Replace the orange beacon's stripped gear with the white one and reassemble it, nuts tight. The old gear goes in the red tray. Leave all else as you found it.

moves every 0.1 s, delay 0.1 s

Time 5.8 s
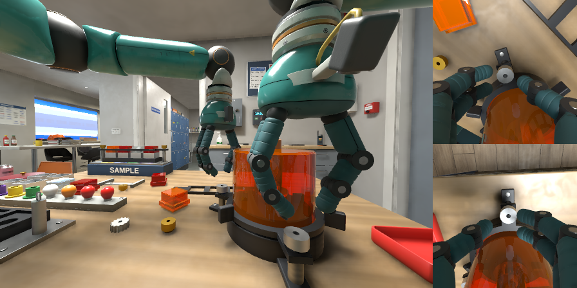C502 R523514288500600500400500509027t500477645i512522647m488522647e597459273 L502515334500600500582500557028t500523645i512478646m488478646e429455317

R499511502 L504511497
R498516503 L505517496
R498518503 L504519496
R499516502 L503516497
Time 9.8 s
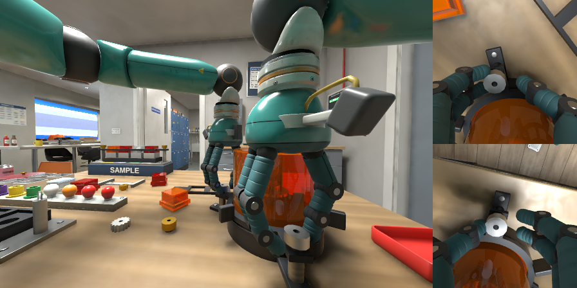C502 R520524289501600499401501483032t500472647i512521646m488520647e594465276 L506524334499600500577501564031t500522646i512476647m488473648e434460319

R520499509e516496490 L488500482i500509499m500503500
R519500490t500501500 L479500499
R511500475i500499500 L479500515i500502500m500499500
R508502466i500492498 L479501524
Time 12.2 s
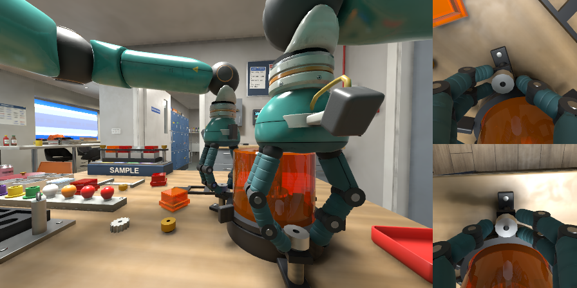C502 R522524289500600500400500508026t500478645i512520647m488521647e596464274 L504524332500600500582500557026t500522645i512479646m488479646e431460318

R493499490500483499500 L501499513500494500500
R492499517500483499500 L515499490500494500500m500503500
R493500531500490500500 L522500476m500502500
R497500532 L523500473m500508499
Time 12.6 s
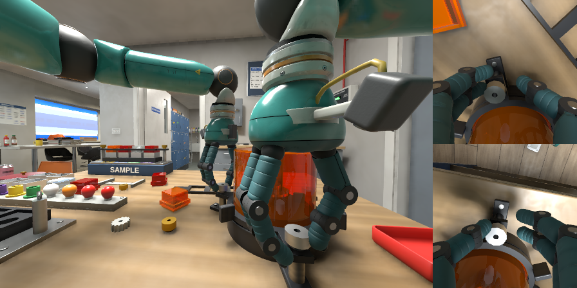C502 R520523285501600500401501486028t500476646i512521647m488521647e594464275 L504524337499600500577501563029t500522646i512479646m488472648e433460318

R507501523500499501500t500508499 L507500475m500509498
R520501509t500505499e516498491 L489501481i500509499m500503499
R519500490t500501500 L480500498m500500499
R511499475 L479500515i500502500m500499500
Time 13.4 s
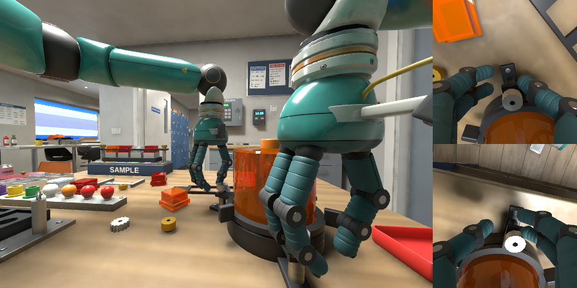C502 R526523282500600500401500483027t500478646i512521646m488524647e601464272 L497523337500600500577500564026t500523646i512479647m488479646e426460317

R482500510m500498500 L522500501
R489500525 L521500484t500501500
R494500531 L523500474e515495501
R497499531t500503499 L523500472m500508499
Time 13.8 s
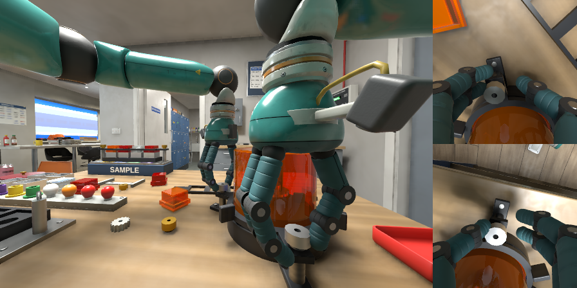C502 R520523287501600499401501483031t500472647i512520647m488521647e594465275 L505524335499600500577501564030t500522645i512479647m488471648e433460318

R507500523t500508498 L507500475m500508498
R520501509 L489501481i500509498m500503499
R519499490t500501500 L479499499m500501500
R511499474 L479499516i500502500m500499501
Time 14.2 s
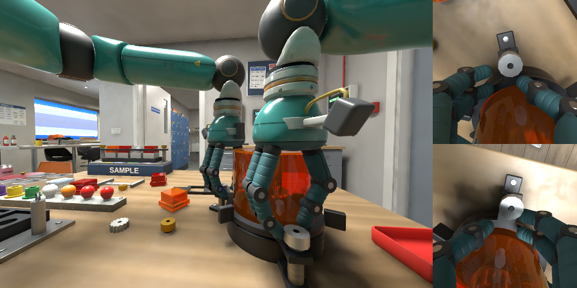C502 R524523294500600500401500483027t500479645i512526648m488521647e595465274 L505524327500600500577500564026t500522645i512478646m488480646e433459318

R508501466e512496492 L479500524
R505501467i500490498e509495494 L479502526t500494499
R493502476i500496499m500490498 L496501522t500494499
R481500490i500499500m500492498 L514499518t500498500
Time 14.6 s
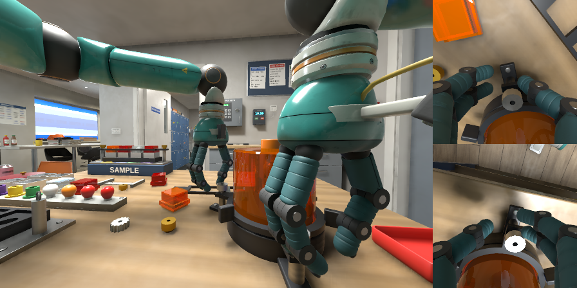C502 R526523282500600500401500483027t500478646i512520647m488524648e601464271 L497524336500600500577500564027t500523645i512479647m488479647e426459317

R482500510i500501500m500498499 L522500501
R490500525 L521501484t500501500
R494500531 L523500474500503499500m500502499
R496499533 L523500474500505499500m500508498
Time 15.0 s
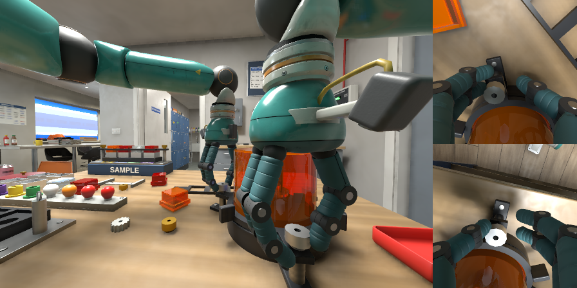C502 R520523287501600499401501483030t500473647i512521647m488520646e594464275 L505524335499600500577501563030t500522645i512479647m488471648e433460318

R507501524t500507498 L506500488500505499500i500503499m500509498
R520501509t500505498 L488501502500505499500i500510498m500503499
R520500490t500501499 L486500505i500510498m500501500
R511499475 L494499502m500499500
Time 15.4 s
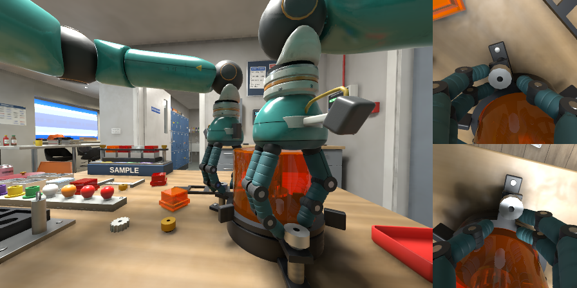C502 R524523294500600500401500483027t500479645i512526648m488521646e596465275 L505524332500600500582500558027t500522645i512477647m488480646e433460318

R508501466i500492498e512495492 Li500501499
R505501467499501500500t500500501i500490498 Li500499500e499495499
R494502475499507499500m500492499
R482500491500514500500i500499500m500492499
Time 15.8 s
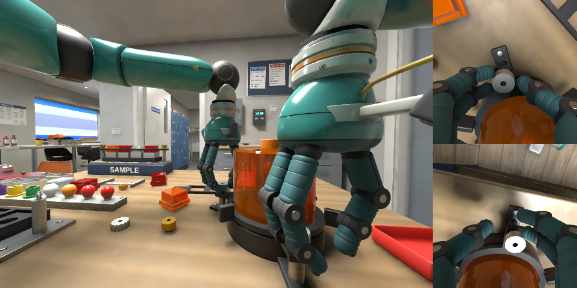C502 R526523282500600500401500485027t500478645i512521646m488524647e601464272 L504523332500600500582500557026t500522645i512480646m488479646e431460318

R486500513500517500500m500498500
R500500529500516500500 Li500499500
R505500523500510500500i500501500
hold
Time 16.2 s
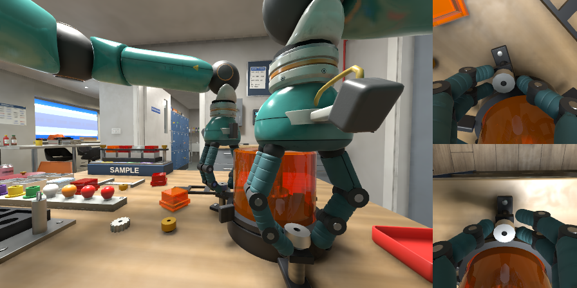C502 R522523288500600500400500508025t500478646i512520646m488520647e596463274 L504523332500600500582500557026t500522645i512479646m488479646e432459318

R500500501
R500500500
R500500497500499500500
R498500483500493500500
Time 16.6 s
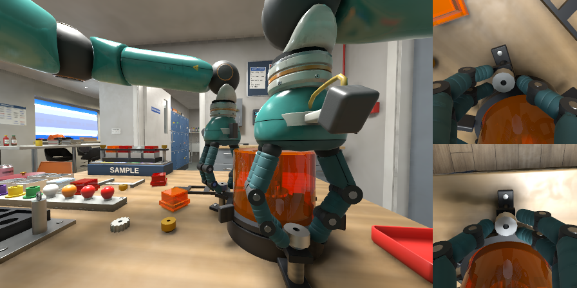C502 R522523289500600500400500509025t500478646i512521646m488520647e596464274 L504523332500600500582500557026t500522645i512479646m488479646e432459318

R495500472500487500500
R493500489500490500500
R493500514500497500500
R501500522499507500500
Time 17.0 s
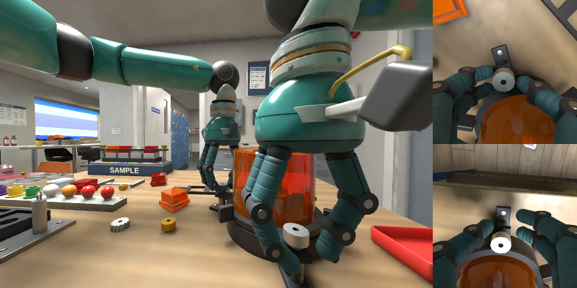C502 R520523284500600500400500496025t500478646i512521646m488521647e596464275 L504523332500600500582500557026t500522645i512479646m488479646e432459318

R508500515500513500500
R507500507501510500500t500502499
R503500502500504500500
hold
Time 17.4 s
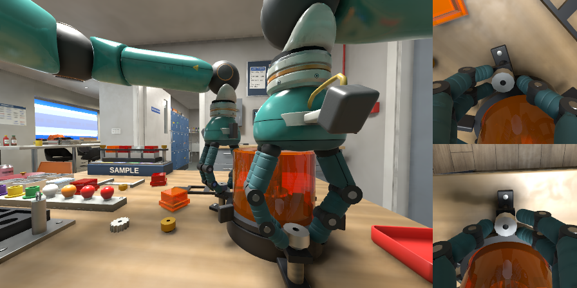C502 R522523289500600500400500508026t500478646i512521646m488521647e596464274 L504523332500600500582500557026t500522645i512479646m488479646e431459318

hold
R500500499501521500500t500505500i500496500m500495500 L500501500500522500500t500496500i500504500m500504500
R501501499501539500500e501495499 L501501500500540500500
R501501499501530500500t500505500i500496500m500495500 L501501500500530500500t500496500i500504500m500504500
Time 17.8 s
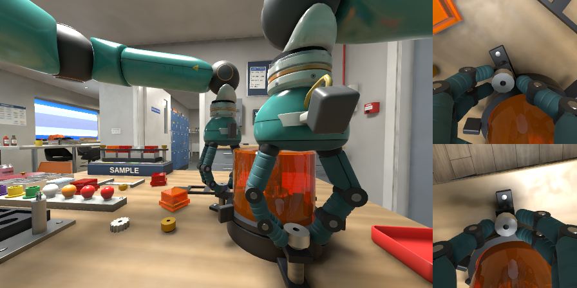C502 R522523289500600500404500529021t500480646i512519646m488519647e596464274 L504524332500600500592500539023t500521645i512480646m488481646e431459318

R500501500500511500500i500496500m500494500 L500500500500511500500t500496500i500499500m500504500
R500500500t500501500i500499500m500499500 Lt500496500m500504500
R500500500500498500500t500506498i500497499m500496498 L500500500500497500500t500499500i500501500m500499500
R500500500500485500500t500511495i500493497m500493496 L500499500500484500500t500496498i500505499m500503499
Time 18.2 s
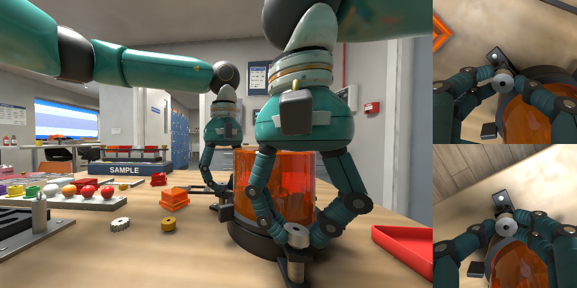C502 R523523289500600500411500545017t500482646i512517647m488516647e596463274 L504524332500600500598501522019t500517646i512480647m488484647e432460318

R500499500499470500500t500514495i500491497m500490496 L500498501500470500500t500491496i500509497m500507497
R500498501499463500500i500491497 L500498501500464500500t500488495i500510497m500510496
R500497501499462500500t500511495 L500498501500462500500
R500497500500463500500t500512495i500490497m500490497e499500500 L499497501500462500500t500488495i500510497m500509497
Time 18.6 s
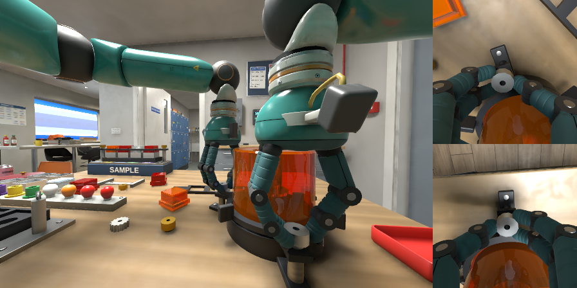C502 R523523289500600500401500511015t500484645i512517646m488515646e596464274 L504523332500600500583501555016t500516645i512482646m488484646e432460318

R499497500500463500500 L499499500500463500500
R499496500500462500500m500490496 L499499500500463500500
R499496500499465500500 L499499499500465501500t500491497i500509498m500507498e501494499
R500496500500478500500 L500499499500478500500t500492497i500508498m500506498
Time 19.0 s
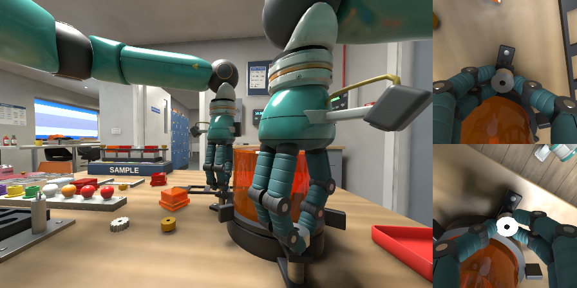C502 R522523289500600500413500451015t500484645i512516646m488515647e596465274 L504523332500600500536500593016t500516645i512482646m488485646e431459318

R500496500500491500500 L501499500500492500500t500493498i500507498
R500497500
L500500500500500500500t500492497
hold
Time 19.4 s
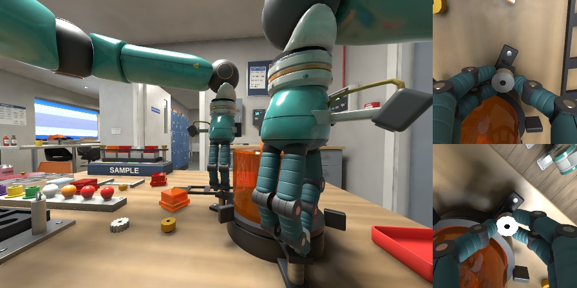C502 R522523289500600500420500440014t500484645i512516647m488515647e596466274 L504523332500600500523500597016t500516645i512482647m488485646e432457318

R500500500
R500502500
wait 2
R500501500500501500500t500509496i500493497m500493497
Rt500503499i500498499m500498499
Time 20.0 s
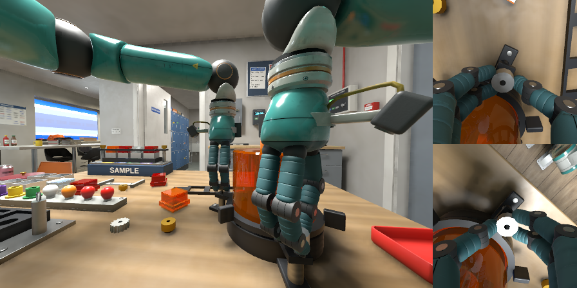C502 R522523290500600500420500440014t500484645i512516646m488515646e596466274 L504523332500600500523500597016t500516645i512482647m488485646e431458318

R500501500500501500500t500499500i500501500m500501500
Rt500498500i500502500m500502500
Rt500497500i500503500m500503500
R500501500500503500500t500496500i500504500m500504500
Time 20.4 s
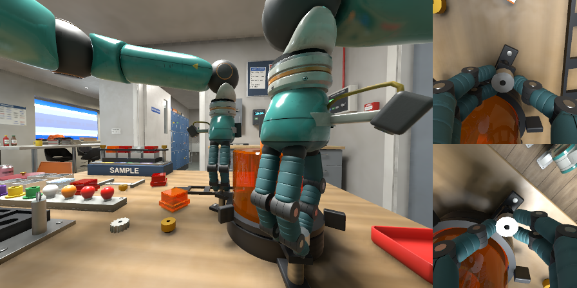C502 R522523289500600500419500441017t500483646i512517646m488516646e596466274 L504523332500600500523500597016t500516645i512482647m488485646e431458318

R500500500500520500500t500497500
R500500500501538500500e499495500
R500500500501547500500t500499500i500500501
R500500499501545500500i500499500
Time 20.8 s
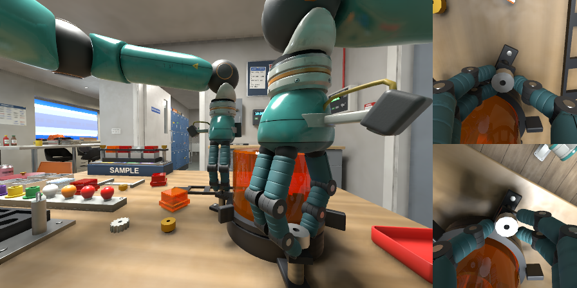C502 R522524290500600500406500466025t500479646i512521646m488520646e596465274 L504523332500600500523500597016t500516645i512482647m488485646e431458318

R500499500500529500500
R500499500500511500500
hold
R500500500
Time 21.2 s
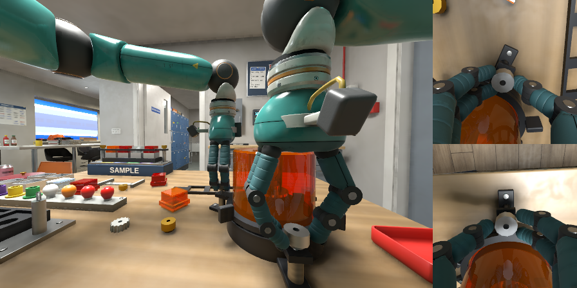C502 R522524289500600500400500509025t500478646i512521646m488520646e596465274 L504523332500600500523500597016t500516645i512482647m488485646e431457318

R500500500500503500500t500504500i500496500m500496500
R500500499500521501500t500505500i500495500m500495500
R500500498501537501500t500505500e500495499 Lm500505498
R501500499501529500500t500501500i500501500m500495500
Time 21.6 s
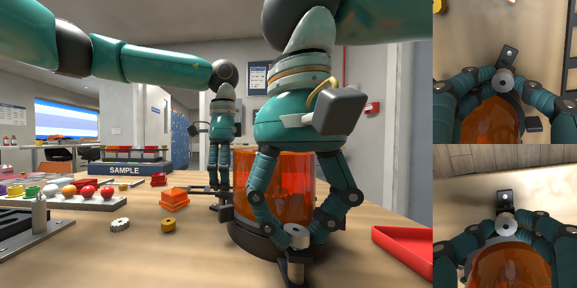C502 R522524289500600500402500522020t500481646i512518647m488518647e596464274 L504523332500600500523500597016t500516645i512482647m488485646e431457318

Ri500501500m500495500
R500500500t500504498i500496499m500498499
R500500500500497500500t500509497i500492498m500496498
R500499500499484500500m500496498
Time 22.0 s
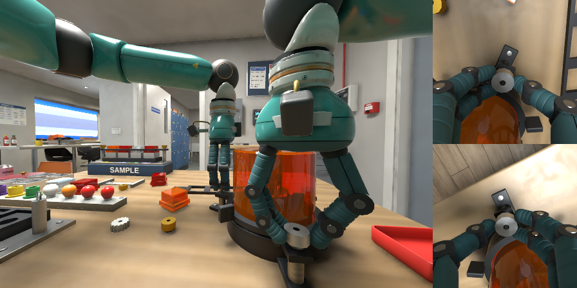C502 R523523289500600500411500546018t500482646i512518647m488515647e596463274 L504522332500600500523500597016t500516645i512482647m488485646e431457318

R500498500499471500500t500509497i500492498m500494498
R500498500499464500500t500509497i500491497
R500498500500462500500t500510496i500491497m500493497
R500497501500462500500t500511496i500490497m500492497
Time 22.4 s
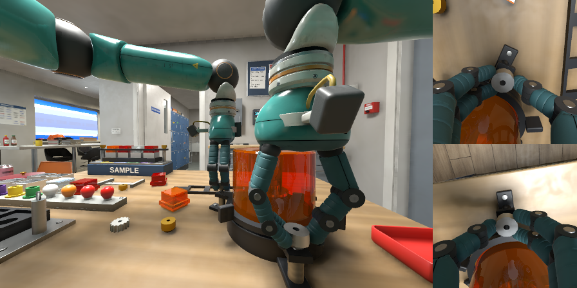C502 R523523289500600500402500519016t500483645i512517647m488515647e596464274 L504522332500600500523500597016t500516645i512482647m488485646e431457318

R500497501500462499500t500512495i500489496m500491496e500498500
R500496500499462499500
R500498500499465500500
R500500500499478500500
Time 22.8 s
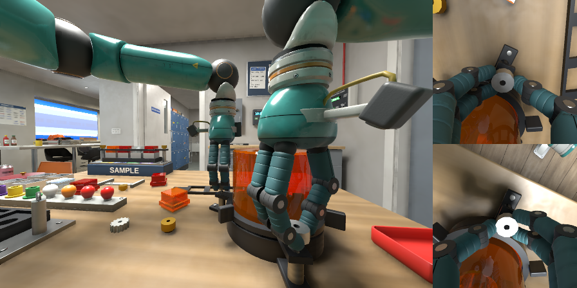C502 R523522289500600500410500457015t500484645i512517647m488515646e596465274 L504522332500600500523500597016t500516645i512482647m488485646e431457318

Rt500510496i500491497m500493498
Rt500508497i500492497m500495498
R499500500501500500500 Li500508497m500505499
Rm500494498
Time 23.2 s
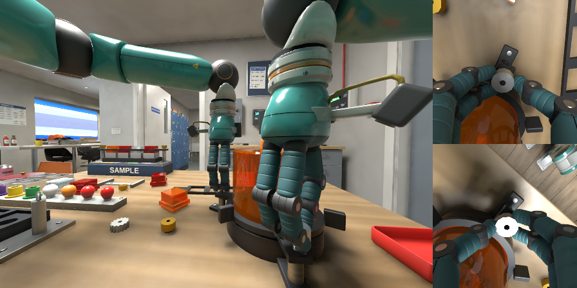C502 R523522289500600499420500440015t500484645i512517647m488515646e596465274 L504523332500600500523500597016t500516645i512482647m488485646e431458318

R500500500500500500500
R500498500 L500498500
R500490500 L500490500
R500480500 L500479500
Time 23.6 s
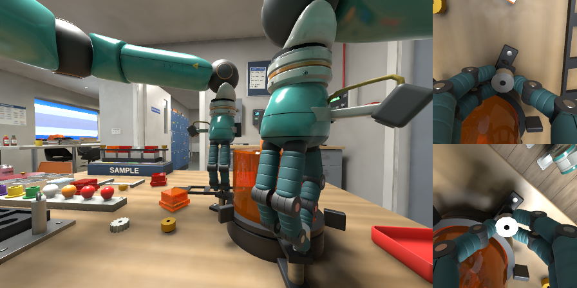C502 R522522289500600500420500440015t500484645i512517647m488515646e596465274 L504523332500600500523500597016t500516645i512482647m488485646e431457318

R501474500 L499469501500503500500
R504476499 L499465503500507500500
R514488497 L499478508500515500500
R525502495 L498496513500523500500
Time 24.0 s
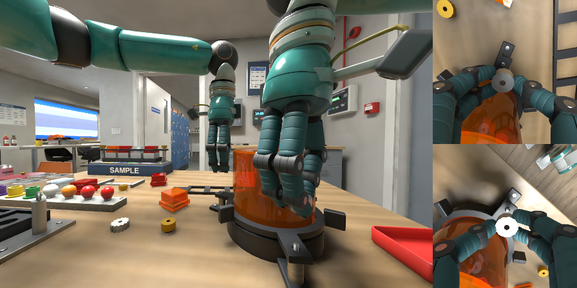C502 R523513289500600500420500440015t500484645i512517647m488515646e597460273 L504511333500600500528500596016t500516645i512482647m488485646e431453317

R536515493e533507478 L497511516500529500500
R542522491 L497517517500533500500
R535531492 L497522517501534500500
R524537494499500500500 L498525517501534500500t500490497i500509497m500507498e502514503
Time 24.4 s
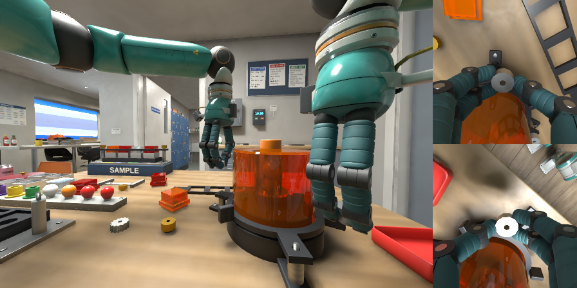C502 R537517287500600500420500440015t500484645i512517647m488515646e609462265 L503513339500600499563500578016t500516645i512482647m488485646e431456317

R513534497 L497531517500533500500t500489496i500510496m500508497e503515503
R506526499 L497536516500530500500i500511496e503518503
R502519500 L498532511501521500500
R500515500 L499525506501512500500t500490496i500509497m500506498
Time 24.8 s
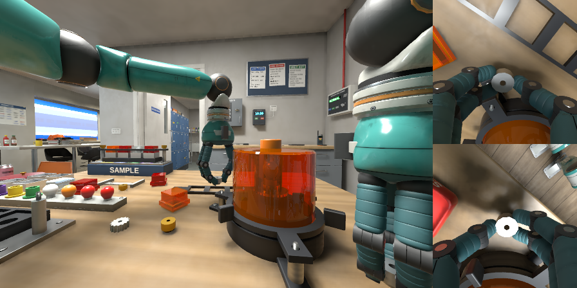C502 R544531285500600500420500440015t500484645i512517647m488515646e615470260 L501526346500600499592500540016t500516645i512482646m488485646e433463319

R500509500 L499518503500506500500t500492496i500508497m500505498
R500503500 L499515501t500492497
L500509500
Rt500511496i500490496m500492497 Li500507497
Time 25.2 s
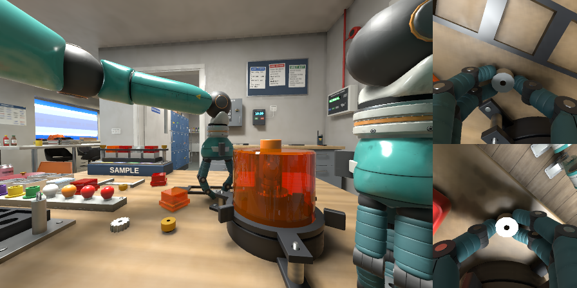C502 R544535285500600500420500440015t500484645i512517646m488515646e615473260 L501535348499600500596501529016t500517645i512482646m488485646e433467319

Rt500512495i500489496m500491497 Li500508498
Li500507498m500504499
Rt500509497i500492497m500494498 Lt500494498i500505498m500503499
R500501500500499500500t500503499i500497499m500498499 Lt500498499i500502499m500501499
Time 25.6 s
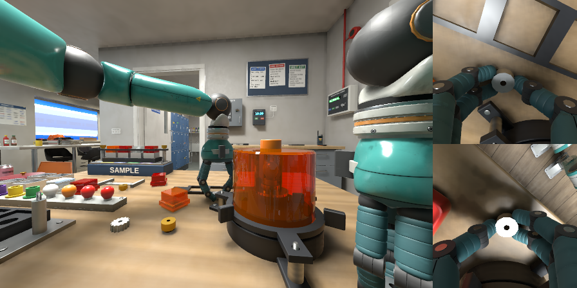C502 R544535285500600500420500440015t500484645i512516646m488515646e615473260 L501535348499600500596501529016t500517645i512482646m488485646e433468319

R500501500500498500500t500499500i500501500m500501500 L500501500500499500500t500501500i500499500m500499500
Rt500498500i500502500m500502500 Lt500502500i500498500m500498500
R500499500t500497500i500503500m500503500 L500499500t500503500i500497500m500497500
R500491500500501500500t500496500i500504500m500504500 L500491500t500505500i500496500m500496500
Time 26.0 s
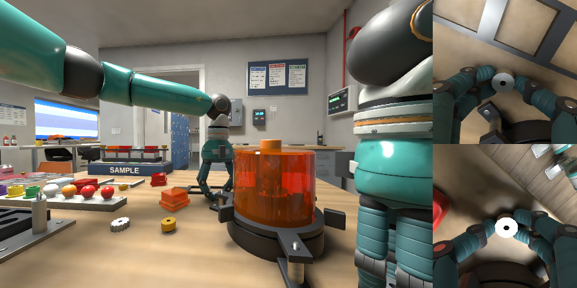C502 R544535285500600500421500439019t500482645i512518646m488517646e615473260 L501535348499600500595501530019t500518645i512480646m488483646e433468319

R500481498500503500500t500494500i500506500m500506500 L502480501500503499500
R501475490501511500500i500504500 L510470502500510499500t500503500i500499500m500496500
R503474481501519500500i500502500 L519466503500516500500t500502500
R504474474500525500500t500499500e508479488 L529467503500523500500m500497500
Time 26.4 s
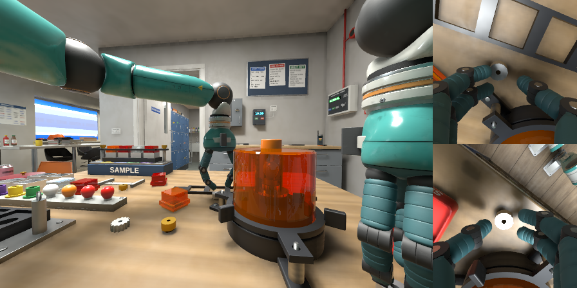C502 R544528283500600500417500445029t500476646i512523646m488522646e616469259 L503528348500600500597500524027t500523645i512477646m488480646e434465319

R504476471500527500500e508478487 L534473502500528500500
R503481476500523500500 L536483500501532500500
R502488484499516500500 L535494496501532500500
R501493493499508500500 L534498493501533500500
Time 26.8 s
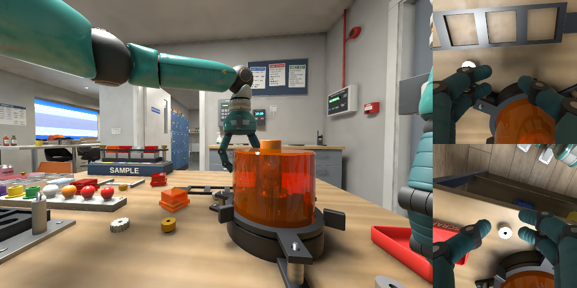C502 R546518272500600500402500480031t500475646i512523646m488523646e619461254 L518516349500600500598500479030t500524645i512477646m488477646e448461319

R501498498 L533499491500533500500i500499500
L531498488500533500500
L530498485500533500500
L529498481501533499500
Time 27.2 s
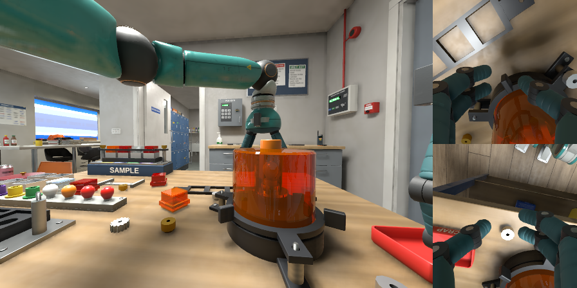C502 R547517271500600500401500485031t500475646i512523646m488523646e619460253 L532516345500600500576500435030t500524645i512477646m488477646e462461318

L527498478500533499500
L526498474500533500500
L524498473500531500500
L520498475500527500500
